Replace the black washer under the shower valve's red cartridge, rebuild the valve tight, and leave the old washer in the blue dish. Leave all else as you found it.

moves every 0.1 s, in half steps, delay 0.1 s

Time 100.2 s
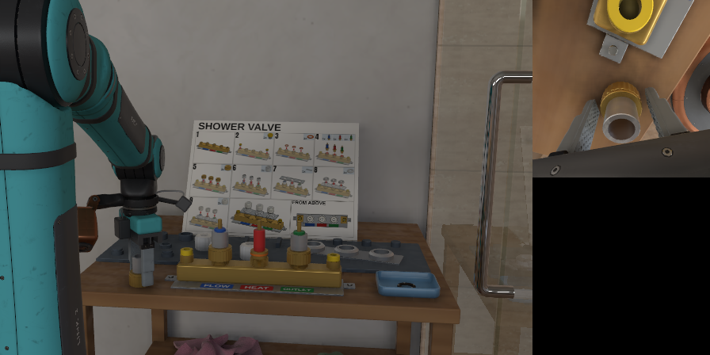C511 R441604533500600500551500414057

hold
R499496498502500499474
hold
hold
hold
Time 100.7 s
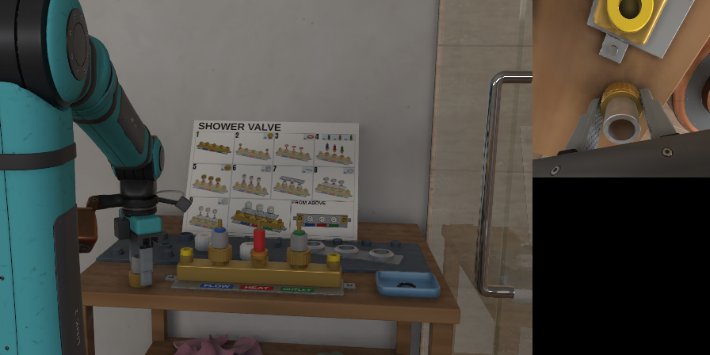C511 R441604533500600500551500414045

hold
R499492498
R499482498
R502468499
R503452498
R509430499
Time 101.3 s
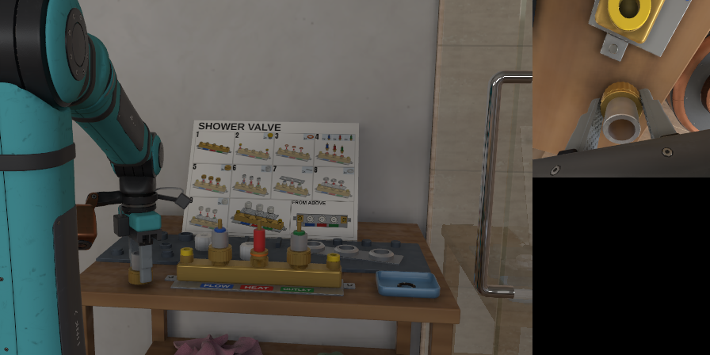C511 R441602534500600500551500414045

R513414499
R525402498
R537404498
R551410499
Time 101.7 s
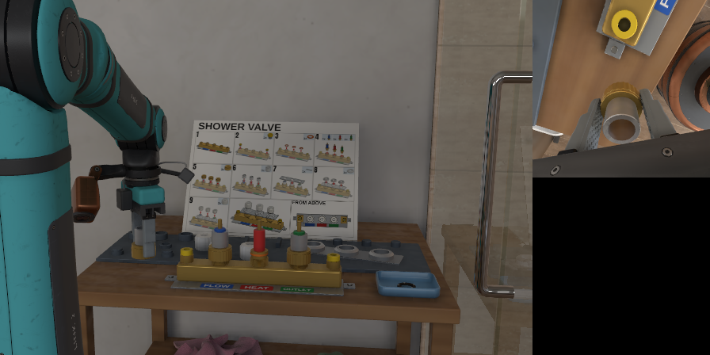C511 R443588534500600501551501414045

R564418500
R577430501
R587440502
R594454500
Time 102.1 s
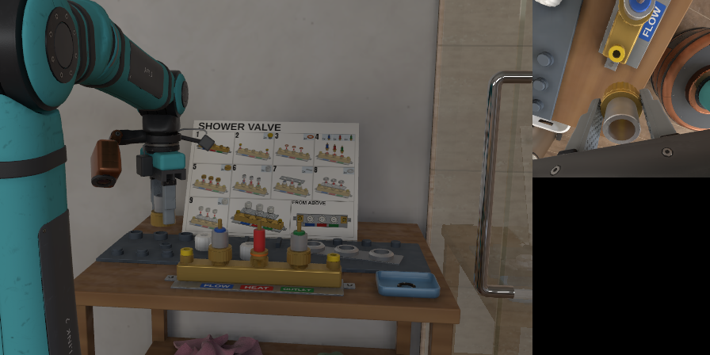C511 R454573534499600500551501414045

R599464499
R602472500
R604480500
R604490500
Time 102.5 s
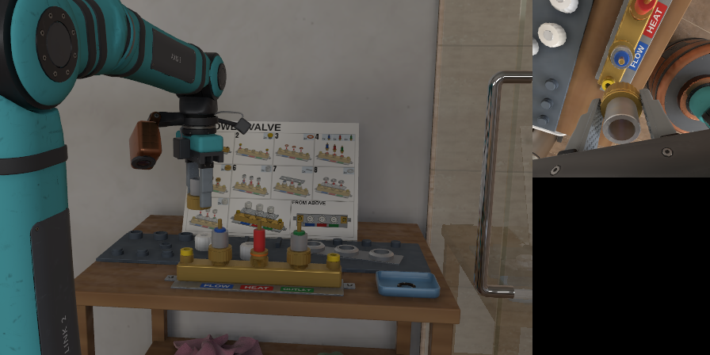C511 R471566534499600501551501414045

R604500500
R593514501
R578532500
R551552499
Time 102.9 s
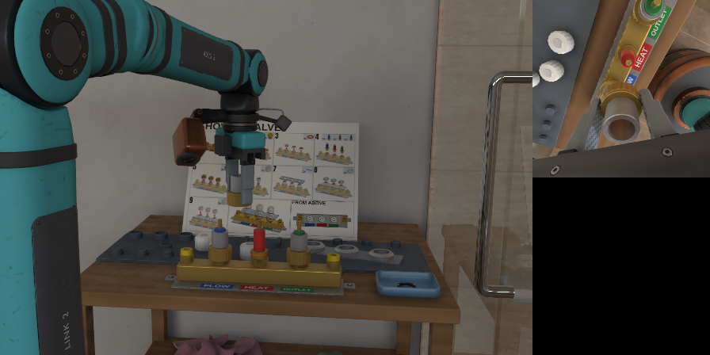C511 R490566535499600500551501414045

R529564498
R511564498
R502554499
R499538498
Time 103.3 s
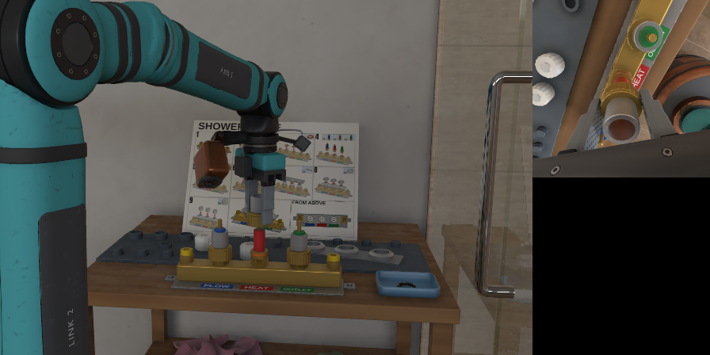C511 R497576535500600500551500414045

R498524497
R499510498
hold
hold
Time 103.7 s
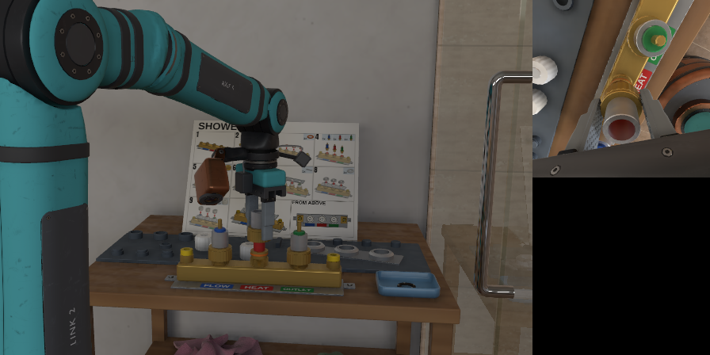C511 R497582535500600500551500414045

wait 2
R498498497
R498500497
R498502497
R497506499
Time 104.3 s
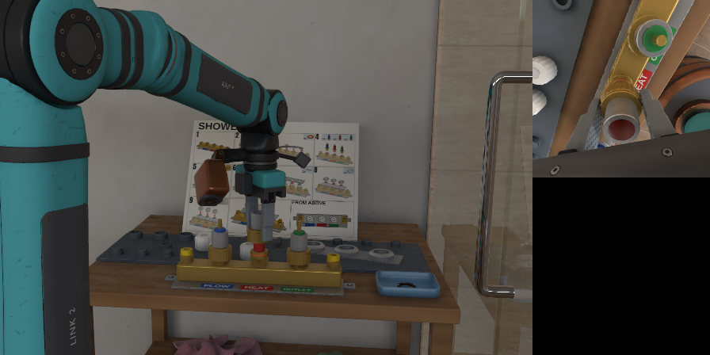C511 R497583535500600500551500414045

R497508499
R499510498
R499508498
R499508498
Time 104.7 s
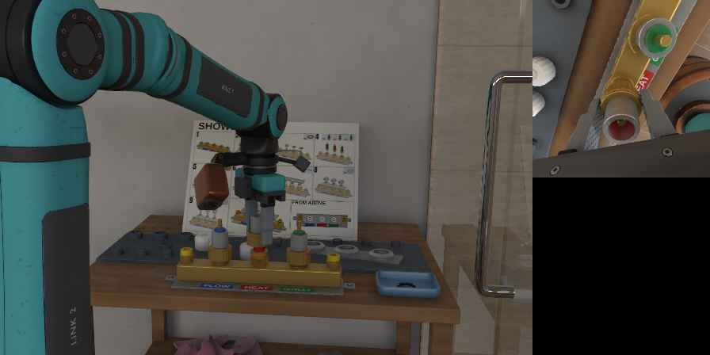C511 R497585535500600500551500414045

R499508498
R498510497
R498510497
R499508498
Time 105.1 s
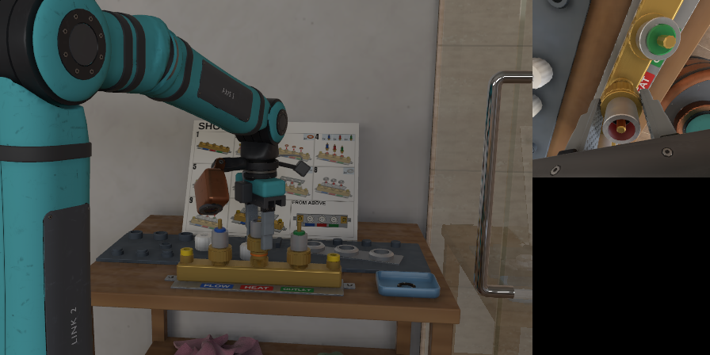C511 R497587535500600500551500414045

R499508498
R499508498
R499510498
R499510498
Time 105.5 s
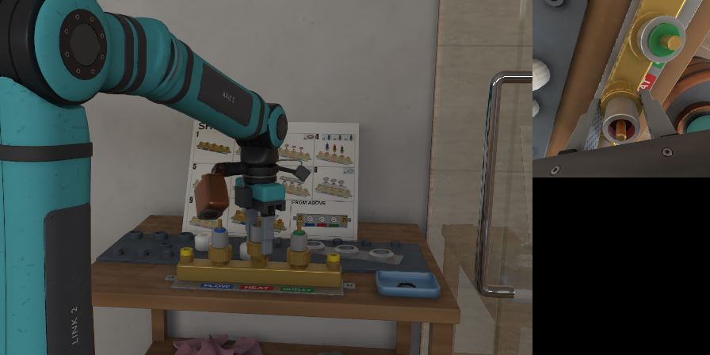C511 R497589535500600500551500414045

R499510498
R499508498
hold
hold
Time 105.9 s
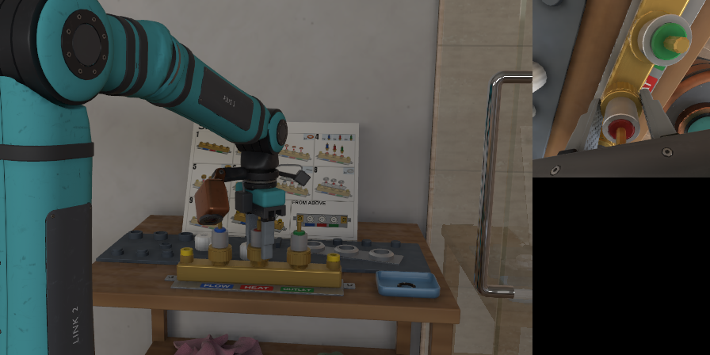C511 R497591535500600500551500414045

R499500498500534500500
R499500498500570500500
R499500498500604500500
R499500498500620500500
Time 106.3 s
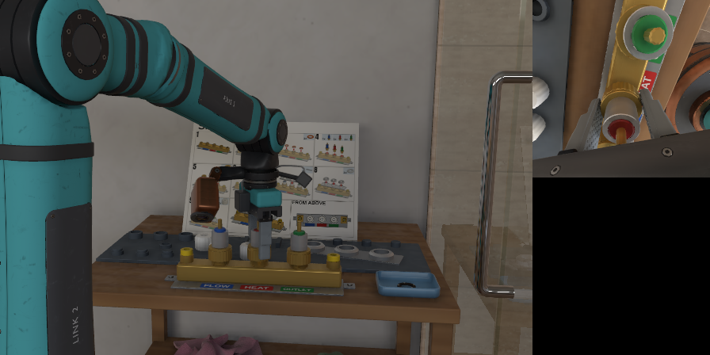C511 R497591535500600500527500404045

R499500498500628500500
R499500498500632500500
R499500498500632500500
R499500498500632500500
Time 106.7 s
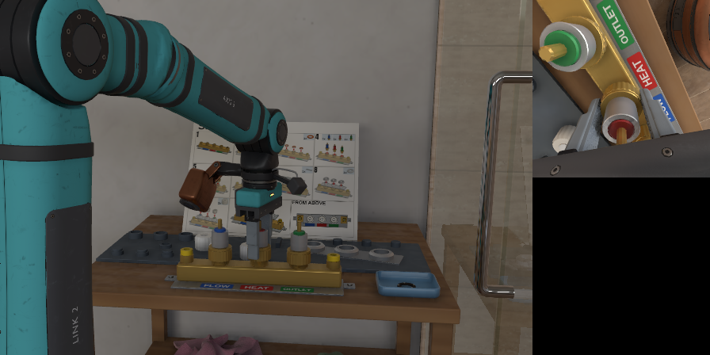C511 R497591535500600500451500413045

R499500498500632500500
R499500498500632500500
R499500498500632500500
R499500498500632500500
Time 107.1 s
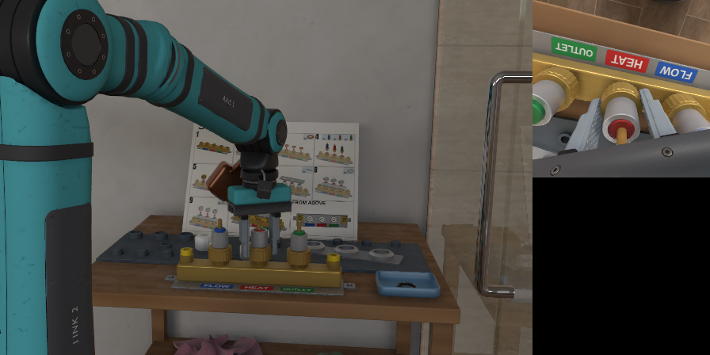C511 R497591535500600500403500476045

R499500498500632500500
R499500498500632500500
R499500498500632500500
R499500498500632500500
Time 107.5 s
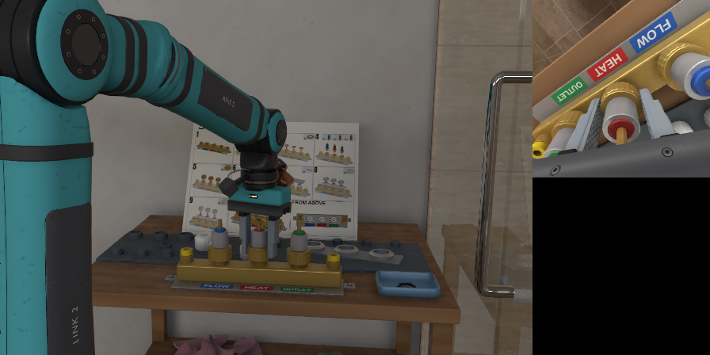C511 R497591535500600500416500555045

R499500498500632500500
R499500498500632500500
R499500498500632500500
R499500498500632500500
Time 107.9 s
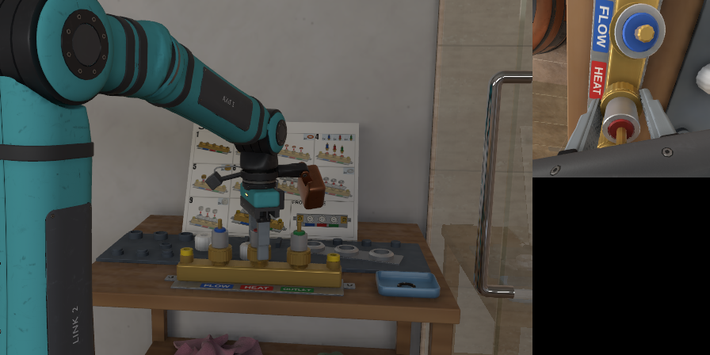C511 R497591535500600500483500598045

R499500498500632500500
R499500498500630500500
R499500498500630500500
R499500498500632500500
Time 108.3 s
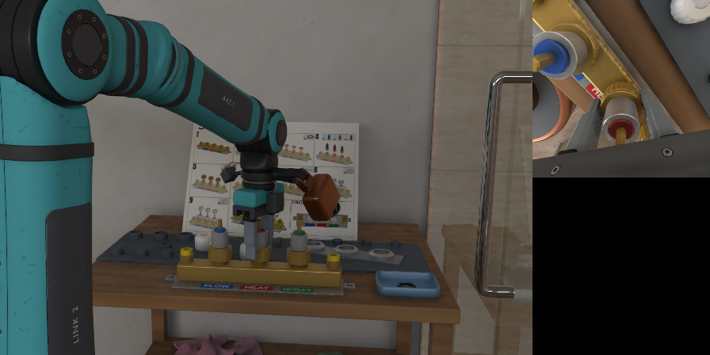C511 R497591535500600500559500580045

R499500498500628500500
R499500498500592500500
hold
R498500497500514500500
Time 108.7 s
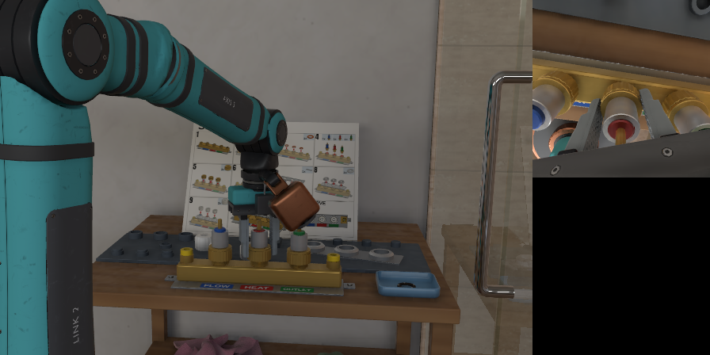C511 R497592535500600500597500525045

hold
hold
R499496498
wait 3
R499498498500500500512
hold
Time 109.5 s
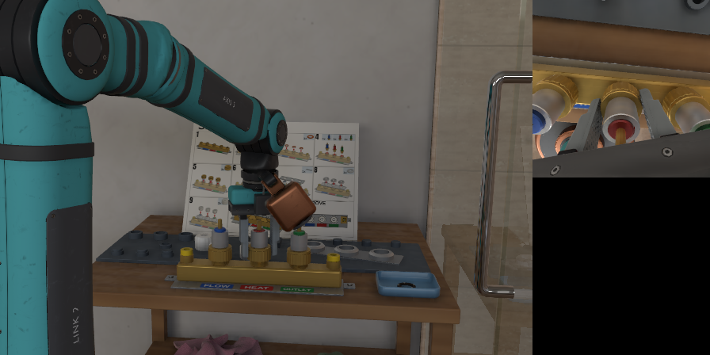C511 R497592535500600500598500522045

hold
hold
hold
R498498497500476500500
R498498497500444500500
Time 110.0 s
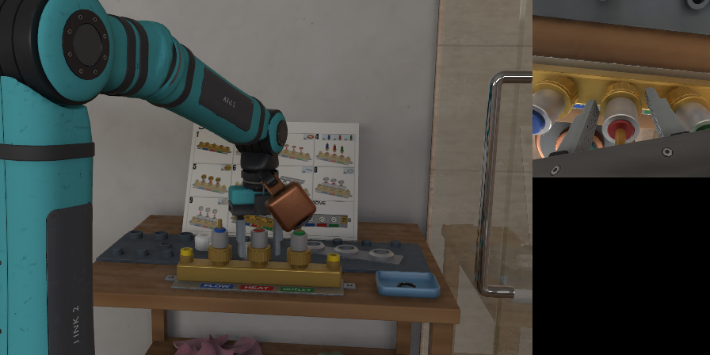C511 R497592535500600500598500522057

R498500497500408500500
R499498498500386500500
R499498498500374500500
R499496498502370499500
